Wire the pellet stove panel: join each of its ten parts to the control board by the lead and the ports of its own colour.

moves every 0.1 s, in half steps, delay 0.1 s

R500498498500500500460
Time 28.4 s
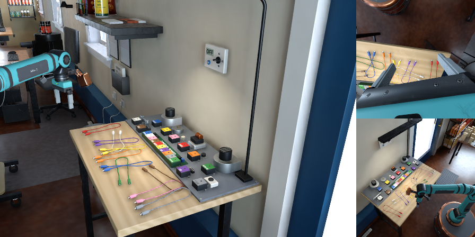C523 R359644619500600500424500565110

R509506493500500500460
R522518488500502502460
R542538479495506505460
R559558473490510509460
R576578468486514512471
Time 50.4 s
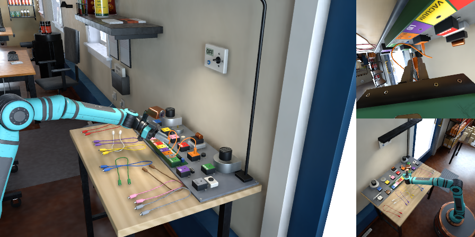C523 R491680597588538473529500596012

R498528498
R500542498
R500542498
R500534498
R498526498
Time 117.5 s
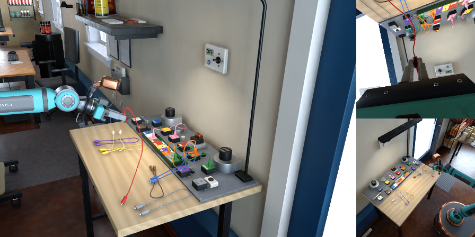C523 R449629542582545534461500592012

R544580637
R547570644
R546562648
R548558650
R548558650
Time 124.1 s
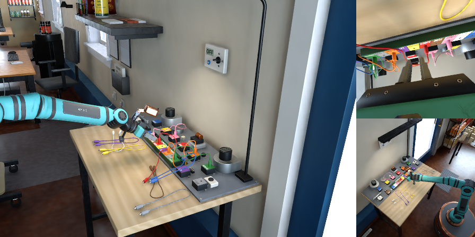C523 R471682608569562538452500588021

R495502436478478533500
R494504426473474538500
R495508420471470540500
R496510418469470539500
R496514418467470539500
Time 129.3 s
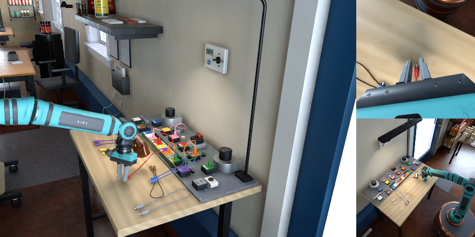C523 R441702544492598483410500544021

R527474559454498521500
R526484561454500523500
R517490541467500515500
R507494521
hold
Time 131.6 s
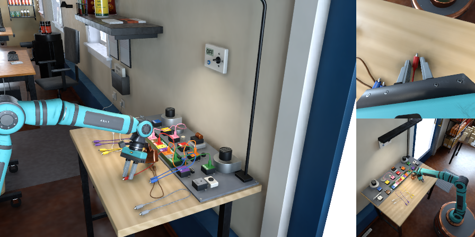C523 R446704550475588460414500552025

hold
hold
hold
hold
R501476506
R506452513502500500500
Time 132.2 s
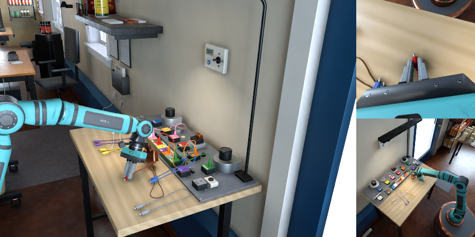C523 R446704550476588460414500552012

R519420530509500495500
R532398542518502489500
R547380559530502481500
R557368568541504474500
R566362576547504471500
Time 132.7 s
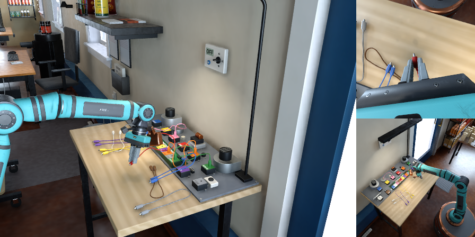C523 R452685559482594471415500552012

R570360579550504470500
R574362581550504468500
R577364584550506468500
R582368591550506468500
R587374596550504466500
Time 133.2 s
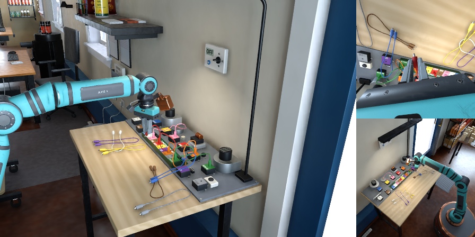C523 R467659574502600503416500555012

R594386605550504466500
R601402612551504464500
R609432622551506464500
R613466626551506464500
R607516621549504464500
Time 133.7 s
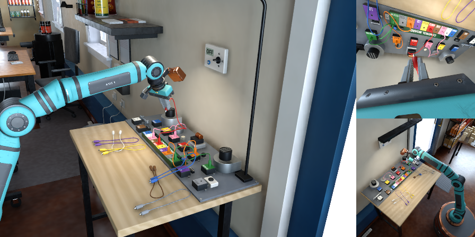C523 R491635599529587540419500558012

R597558612548504466500
R573602587546502465500
R551630561544502467500
R531648534537502472500
R519654517528502480500
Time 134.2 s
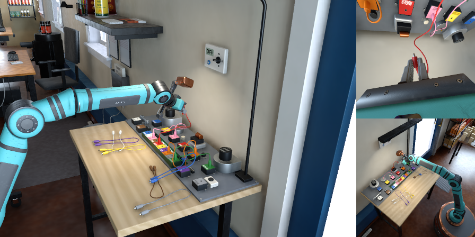C523 R508652620548559565419500559012

R511640508516502489500
R505614505
R500576502
R496546499
R496522499
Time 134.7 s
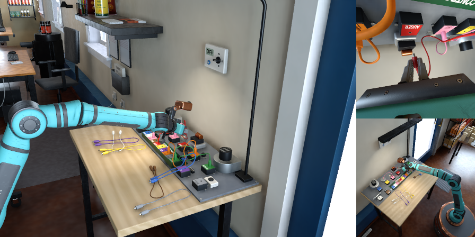C523 R511678621553549570420500560012

hold
hold
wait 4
R496494499
hold
hold
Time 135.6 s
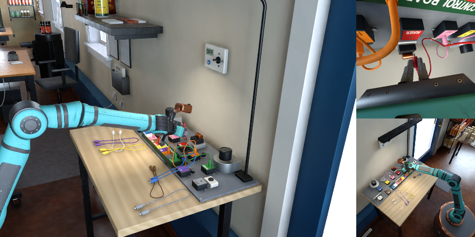C523 R511680621553549570420500560012

hold
hold
R498514502
R498530502
R498542502
R498542500
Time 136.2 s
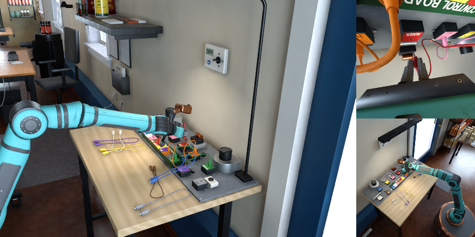C523 R511681621552549570420500560012

R496534497
R496526497
R496516499
R496512499
R498510500
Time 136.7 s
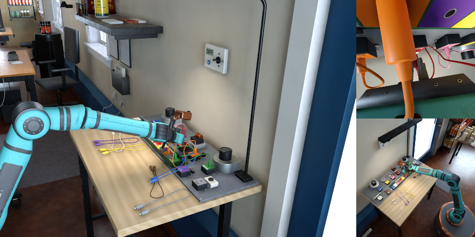C523 R511689621553549570420500560012

R498510500
hold
hold
hold
R498508502
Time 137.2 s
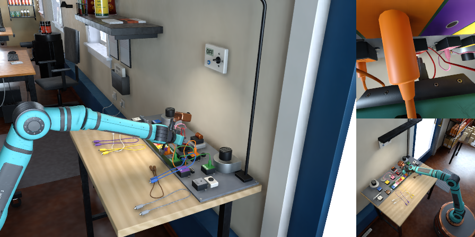C523 R511691621553549570420500560012

R498514502
R498518502
R498522502
hold
hold
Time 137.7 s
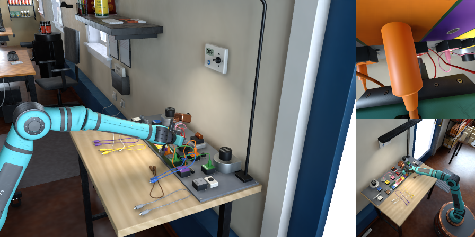C523 R511693621552550569420500560013

R498504502502500498500
R498496502
R498494502
hold
hold
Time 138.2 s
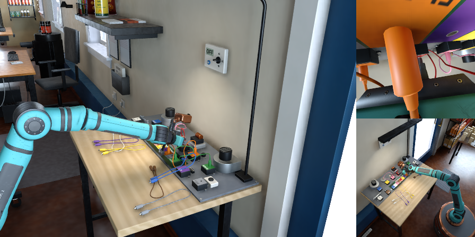C523 R510693621552550569420500560012

hold
R498492502503500496510
R500494502502500498508
hold
R498496502
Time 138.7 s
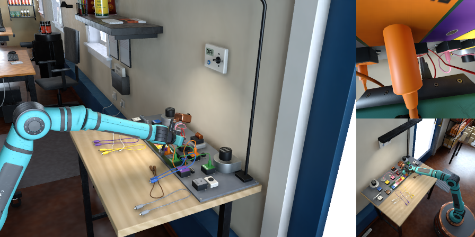C523 R510693621552550569420500560020

hold
R491480494
R482464485
R467440478498502500500
R453428478493506503500
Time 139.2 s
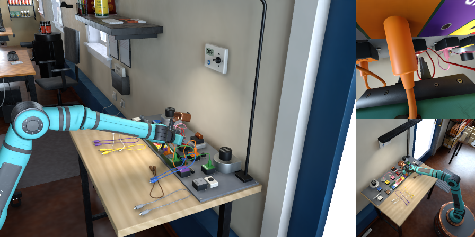C523 R509690620552550569420500560020

R444432482488508510500
R439444488481512515500
R435460491476514520500
R426466492472518524500
R414474494469520527500
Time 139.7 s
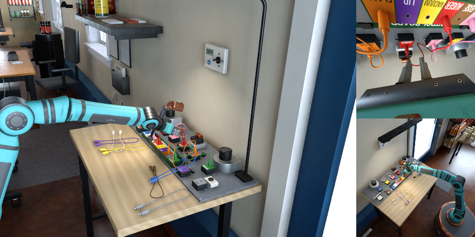C523 R497678617551562559425499566020

R402480492466524533500
R396488493466526535500
R392496494465526539500
R390502494465526539500
R389508498467524541500
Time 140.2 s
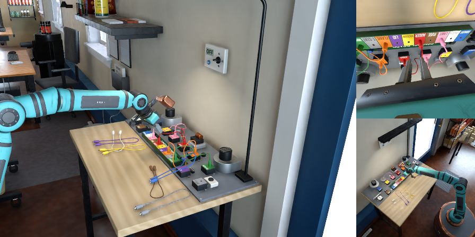C523 R478675616542583536436499577020

R389514498468524543500
R391518498472524544500
R391524500474524546500
R391524500474524546500
R391528500476524549500
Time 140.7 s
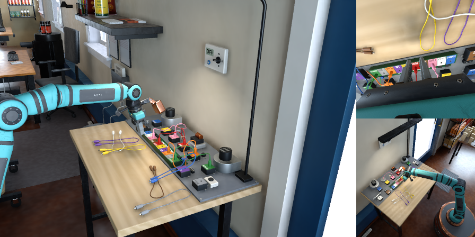C523 R452679616515599508453500588020

R392532500478524549500
R392534500482524550500
R394534501483524550500
R394538501485524552500
R394542501487524553500
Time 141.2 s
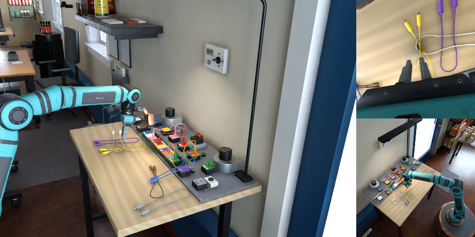C523 R430686616480598493470500596020

R400544502490522547500
R409542501492516535500
R427538502496510524500
R449530502
R474518500
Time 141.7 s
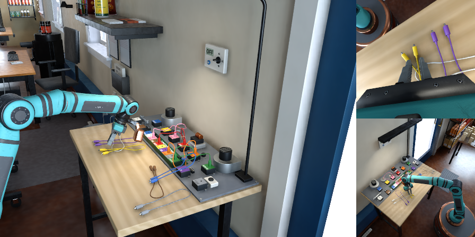C523 R410696616453588491483501599020

R488508498
hold
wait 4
R500498498
R500500498
hold
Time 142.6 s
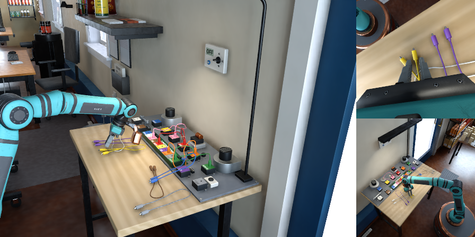C523 R408697616452587492483500599020

R500498498
hold
hold
R487504496
R475514494
R469522493
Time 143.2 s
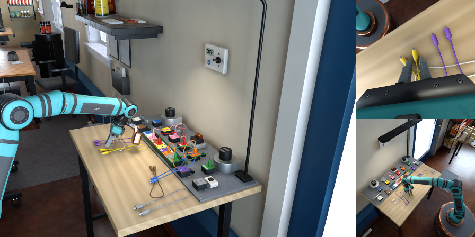C523 R408698616452587492483500599020

R475528494500498500500
R483526495
R490518498
R494508499
hold
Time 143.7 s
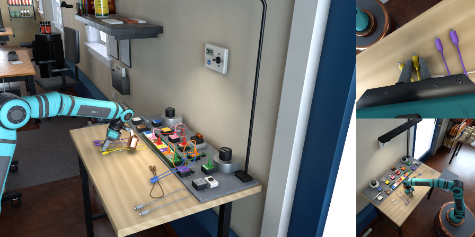C523 R404703615452587491482500598020

hold
R498498498502500498479
hold
R498498498500500500500
hold
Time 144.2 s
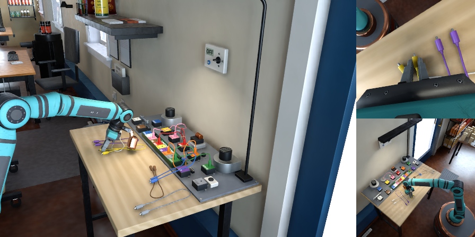C523 R403704615453588492482500598013

hold
hold
R500476500
R502450500500500498500
R506414499503500492500
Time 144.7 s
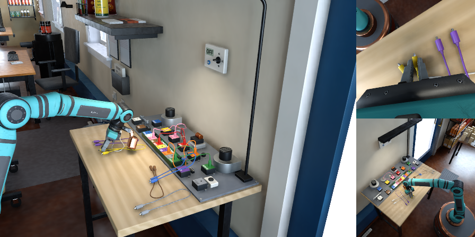C523 R403703615452587491482500598012

R512388498504500487500
R522366500507500471500
R530354503507498459500
R534348504509498449500
R536346502509498445500
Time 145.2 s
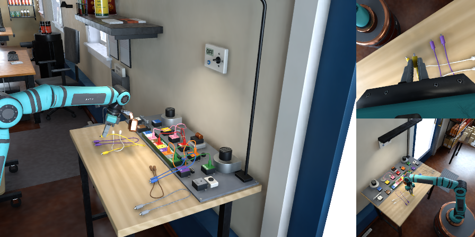C523 R407680615466594494482500598012

R540346503512498443500
R542346503512498443500
R544348503512498441500
R544348503512498441500
R542346503514498441500
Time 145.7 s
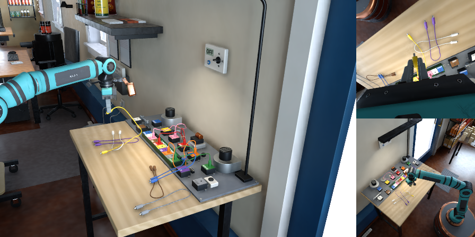C523 R416647616507600501481500598012

R542346501514498443500
R541346499514498443500
R537346494512498441500
R531348483512500441500
R519352469512500441500
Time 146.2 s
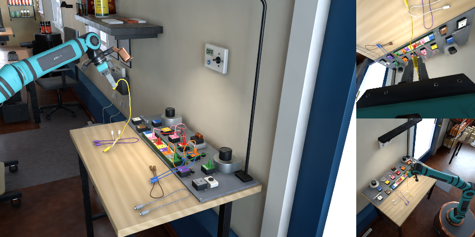C523 R425614616547588510479500598012

R494372440514498441500
R468404413514498443500
R441460393513498447500
R429518391510498455500
R440580413507498471500
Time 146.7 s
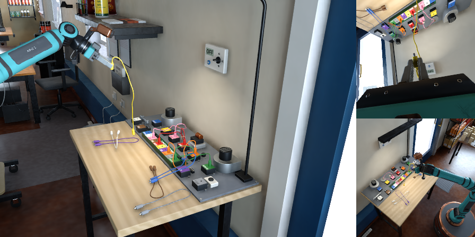C523 R423590603579559517479500598012

R457620442503498484500
R488646478
R509652508
R536642539
R554628562
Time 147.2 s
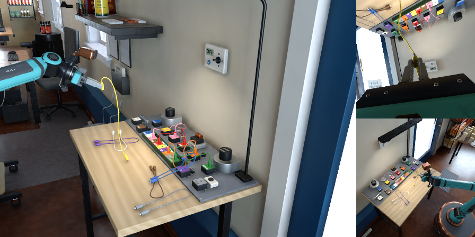C523 R415614592587546520478500598012

R574608581
R586592593
R593576601
R598564606
R599558608
